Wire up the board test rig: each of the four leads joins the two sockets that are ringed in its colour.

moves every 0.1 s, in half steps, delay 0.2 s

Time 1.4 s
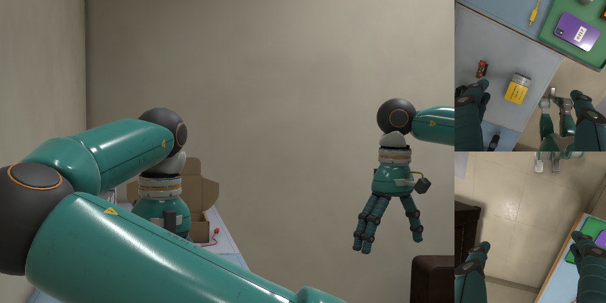C506 R583568494500600501413500451126t500425646i512574647m488574647e654524473 L480573430500600500588500548126t500575645i512426647m488426647e460528360

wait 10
R500496500 L500496500
R500484500e500500506 L500484500e494506504
R501468498e499494508 L503470499e493502508
R500458500502500501500e498482506 L500458500e495490507
R501450498e495474502 L500450500500500500500e499482508
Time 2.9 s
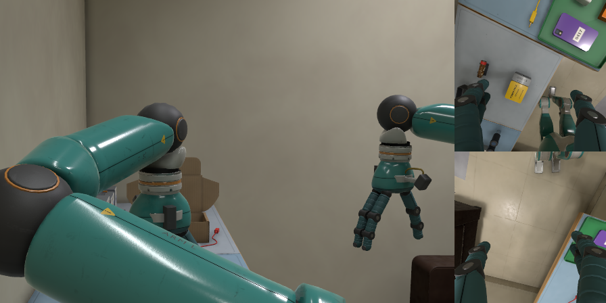C506 R583564494500600501413500451126t500425646i512574647m488574647e653523474 L481569430500600500588500548126t500575645i512426647m488426647e459528361

R500442500e494470500 L500442500502500501500e501478509
R500452500e494470500 L500452500e501476507
R500460500e496470498 L503460499e502474505
R500462500e499470497 L500464500e501472503
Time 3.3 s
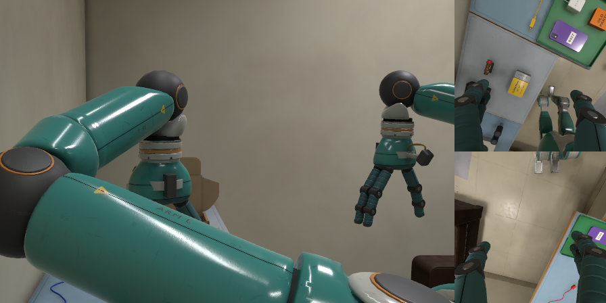C506 R583553493499600501413500451126t500425646i512574647m488574647e652517474 L481557429500600501588500548126t500575645i512426647m488426647e459524362

R500458500e499466497 L500458500e503470503
R500454500e498462495 L500454500e503466503
R501456498e498462495 L501456498e504466502
R500460500e500462494 L500460500e504466500
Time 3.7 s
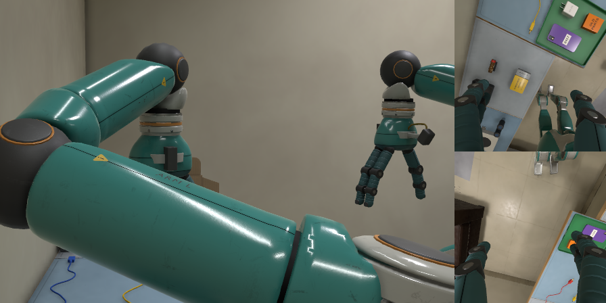C506 R583544494499600501413500451126t500425646i512574647m488574647e652510473 L481548429500600501588500548126t500575645i512426647m488426647e460517363

R500458500e499460493 L500458500e506464500
R500460500e497460492 L500460500e506464500
R499472502e499466493 L499472502e507470499
Re498482495 L499490502498500499500e506486502
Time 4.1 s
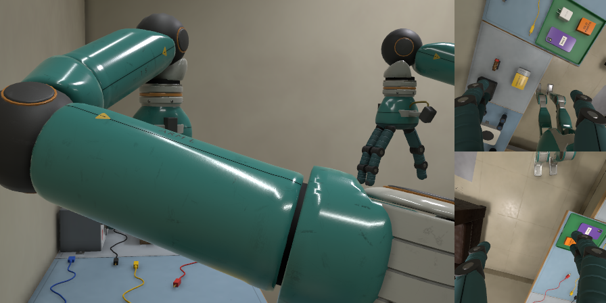C506 R583534493499600501413500451126t500425646i512574647m488574647e651501472 L481539429500600501588500548126t500575645i512426647m488426647e461509363

R498502504498500499500 L499502502e502502505
R499508502 L499508502498500499500
hold
hold
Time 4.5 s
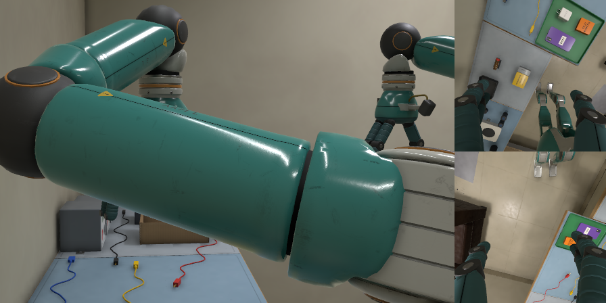C506 R583534494500600500413500451126t500425646i512574647m488574647e650499471 L480538430501600499588500548126t500575645i512426647m488426647e462509364

L501496498
R500498500t500506500i500494500m500494500 L495498496
Rt500512500i500488500m500488500 L483496489500496500500e497488481
L470494477500492500500
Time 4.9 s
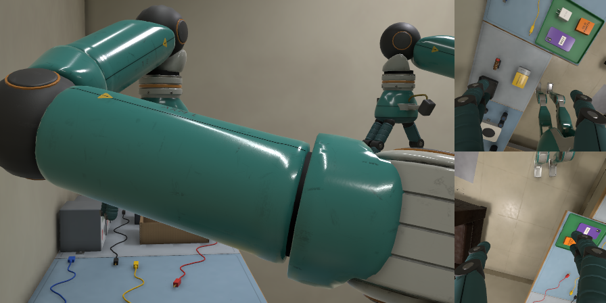C506 R583534494500600500413500451126t500426646i512573647m488573647e651499471 L480538429500600500588500548126t500575645i512426647m488426647e462508363

Rt500510499i500490499m500490499e501490498 L457490457500488500500
Rt500507500i500489500m500489500 L450492438500486500500
Rt500506500i500489500m500489500 L451490424500484500500
Rt500505500i500488500m500488500 L459492416500484500500
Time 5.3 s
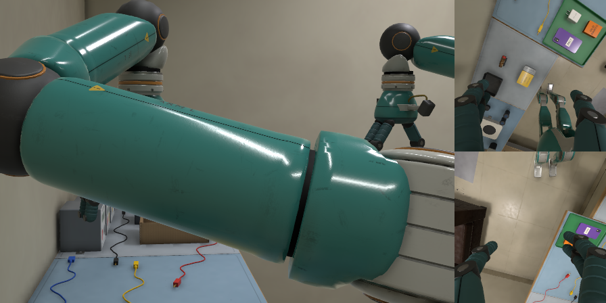C506 R583534494500600500413500451101t500440646i512558647m488558647e651498471 L472537421500600500584500555126t500575645i512426647m488426647e460506353

Rt500506500i500489499m500489499 L468492409500482500500
Rt500507500i500489494m500489494 L474494405500482500500
Rt500508500i500488489m500488489 L481494404500482500500
R500498500t500509499i500487485m500487485 L486496403500482500500
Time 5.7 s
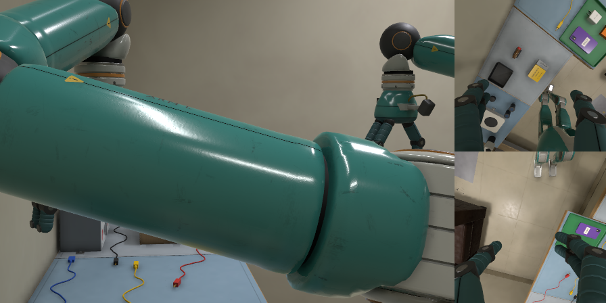C506 R583534494500600500413500451080t500446646i512544645m488544645e651498471 L464535402500600500576500565126t500575645i512426647m488426647e459504333

Rt500509496i500489489m500489489 L490496403498484499500
Rt500509493i500496494m500496494 L494496403498484499500
Rt500509489i500497498m500497498 L498498404500482500500
Rt500512487 L501498403500482500500e558478405
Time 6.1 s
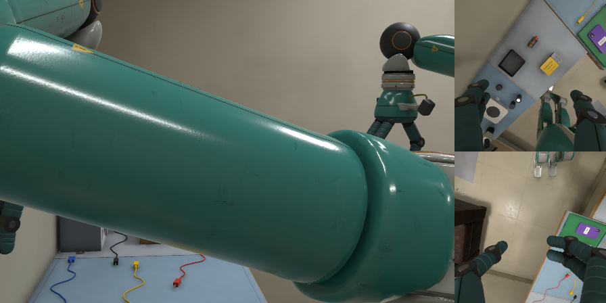C506 R583534494500600500413500451055t500457643i512530631m488530631e651498471 L462535381500600500567500574126t500575645i512426647m488426647e466499310

Rt500512494i500495498m500495498 L502498401498482499500
R500498500t500496504i500499500m500499500 L504498406500484500500
Rt500497502 L504498422500486500500
Rt500500496 L504498443498490499500
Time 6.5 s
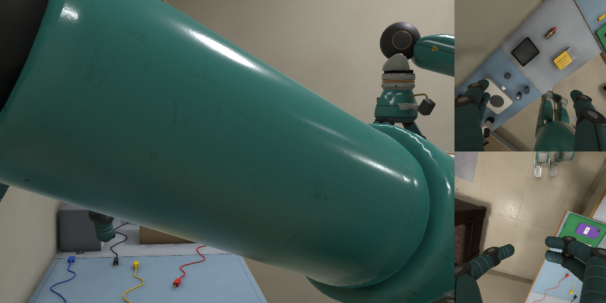C506 R583534494500600500413500451041t500469634i512527630m488527630e651498471 L462535360500600500556500583126t500575645i512426647m488426647e480494290

Rt500505493 L502500473
Rt500503496i500498499m500498499 L499500491500498500500
Rt500510496i500491496m500491496
Rt500501499i500501500m500501500
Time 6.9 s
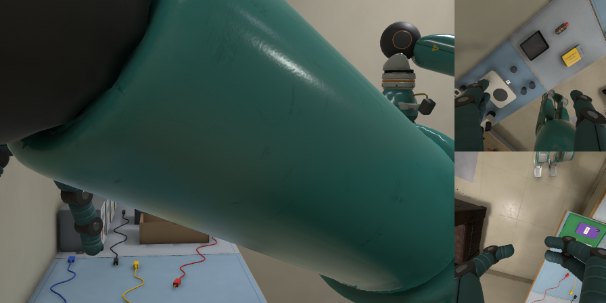C506 R583533494500600500413500451042t500469630i512528631m488528631e651498471 L463535352500600500552500585126t500575645i512426647m488426647e486494284

hold
B501499502
Rt500498501 L499500502 B503496504
B504494506
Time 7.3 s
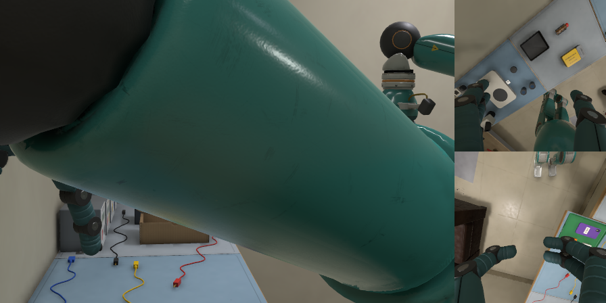C506 R583533494500600500413500451040t500471629i512528630m488528630e651498471 L463535352500600500552499585126t500575645i512426647m488426647e486494284

B506492509
B508490512
L500500500 B510487514
B511485516
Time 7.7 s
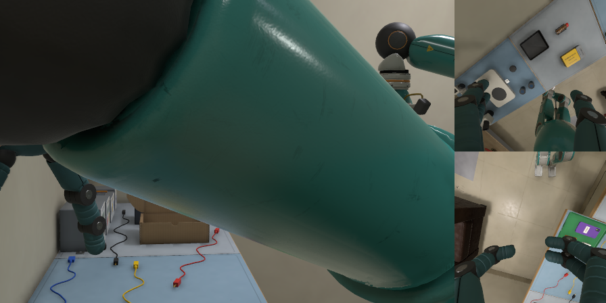C506 R581533497500600500414500449042t500470630i512529631m488529631e649497476 L464535352500600500550499587126t500575645i512426647m488426647e490494285

B512483519
B514481521
B516480523
B517478525
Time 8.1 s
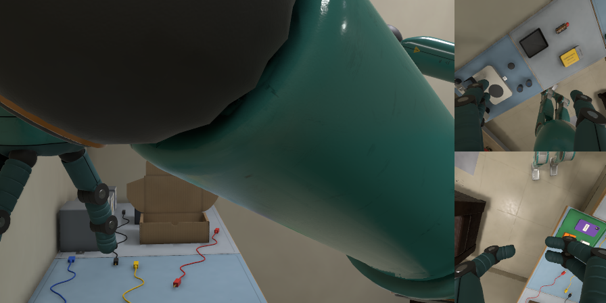C506 R576533504500600500417500444042t500470630i512529631m488529631e646497487 L468535353500600500545499589126t500575645i512426647m488426647e497494287

B519476527
B520474529
B522472532
B523471533
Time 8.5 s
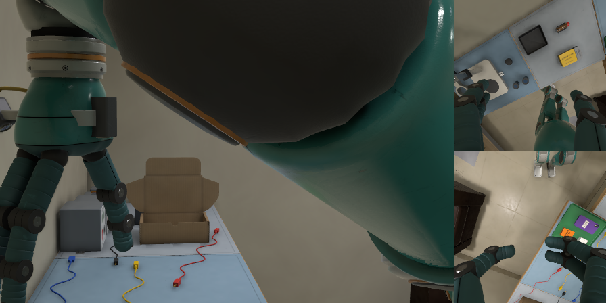C506 R569533514500600500422500438042t500470630i512529631m488529631e640497503 L474535355500600501537499593126t500575645i512426647m488426647e508494291

B524470535
B524469536
B526467538
B527465539
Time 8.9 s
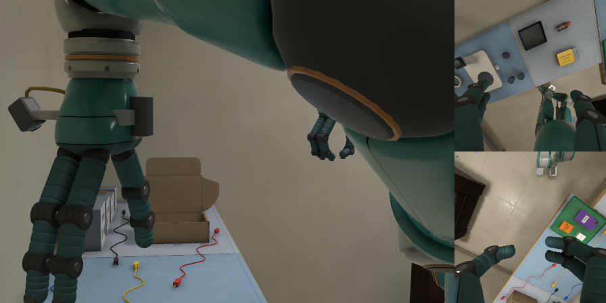C506 R558533526500600500429500430042t500470630i512529631m488529631e630497522 L480535357500600501527499596126t500575645i512426647m488426647e521494298

B528464541
B529464541
B530463542
B530463543
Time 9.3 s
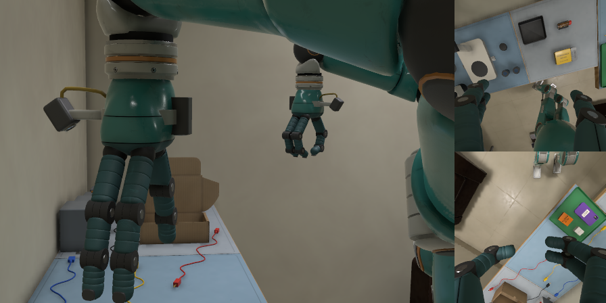C506 R545533538500600500438500422042t500470630i512529631m488529631e616497543 L488535361500600501516499599126t500575645i512426647m488426647e535494307

B530462544
B530461544
B531461544
B532461546
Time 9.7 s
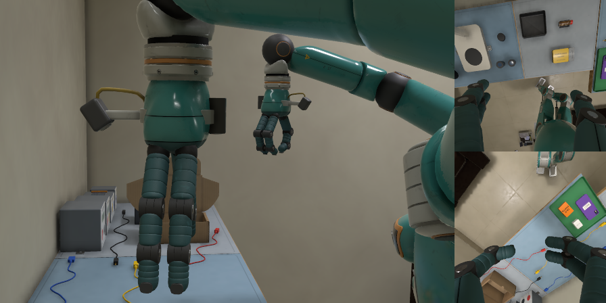C506 R528533549500600500449500414042t500470630i512529631m488529631e598497563 L495535367500600501502499600126t500575645i512426647m488426647e549494319

B531461545
B531460545
B531461545
B531461545
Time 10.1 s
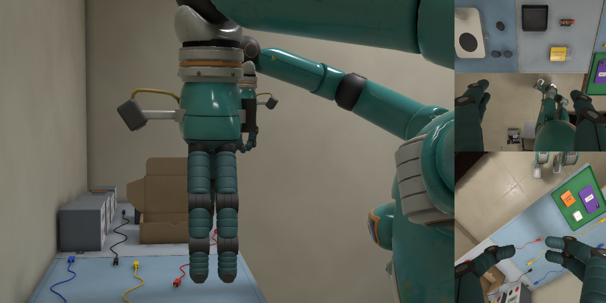C506 R510533558500600500461500408042t500470630i512529631m488529631e577497582 L502535373500600501489499599126t500575645i512426647m488426647e562494333

B531461544
B531462543
B530463543
B529464542
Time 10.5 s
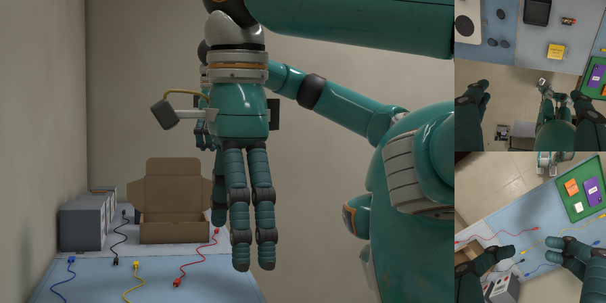C506 R491533565500600500474500404042t500470630i512529631m488529631e554497597 L507535380500600501476499597126t500575645i512426647m488426647e572494349

B528464542
B528465540
B527466538
B526467537
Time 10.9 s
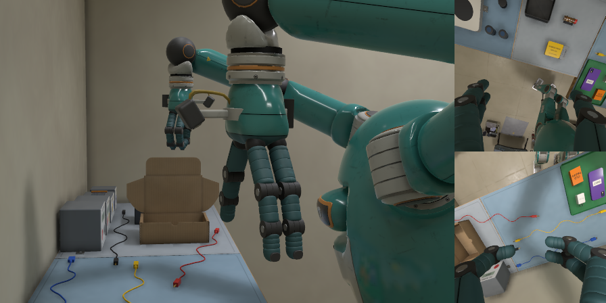C506 R472533568500600500486500401042t500470630i512529631m488529631e531497608 L512535387500600500464499593126t500575645i512426647m488426647e580494364

B524468536
B523470534
B522471533
B521473531
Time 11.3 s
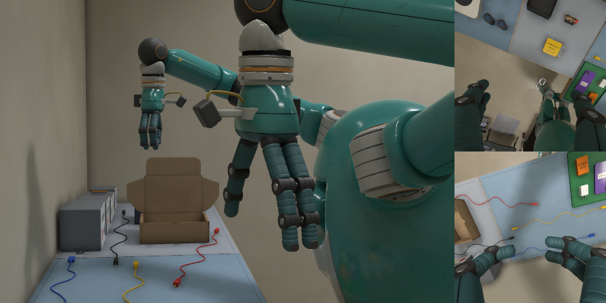C506 R456533570500600500497500400042t500470630i512529631m488529631e510497616 L515535394500600500454499589126t500575645i512426647m488426647e586494379

B520475529
B519477527
B517478524
B515480522
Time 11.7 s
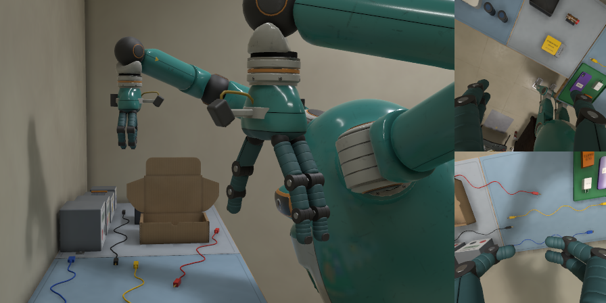C506 R442533569500600500506500400042t500470630i512529631m488529631e492497620 L517535399500600500446500584126t500575645i512426647m488426647e589494390

B514482521
B512484518
B510486516
B509488513
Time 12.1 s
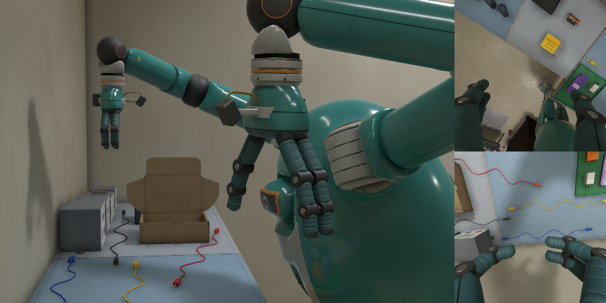C506 R433533568500600500512500401042t500470630i512529631m488529631e480497622 L518535403500600500441500581126t500575645i512426647m488426647e590494399

B507490511
B505493508
B504495506
hold
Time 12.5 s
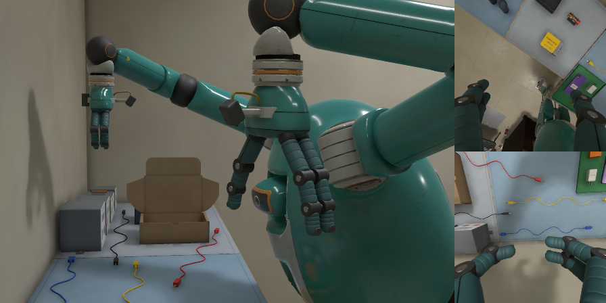C506 R428533568500600500515500401042t500470630i512529631m488529631e473497623 L518535406500600500438500578126t500575645i512426647m488426647e591494404

hold
hold
hold
hold
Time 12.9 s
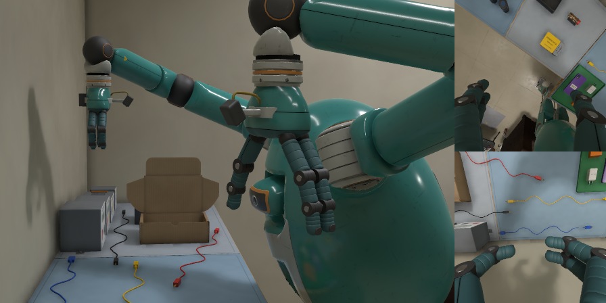C506 R427533567500600500516500401042t500470630i512529631m488529631e472497623 L519535406500600500438500578126t500575645i512426647m488426647e591494404

hold
hold
R502502496498498499500
R504506491494498498500
R506512485491496496500
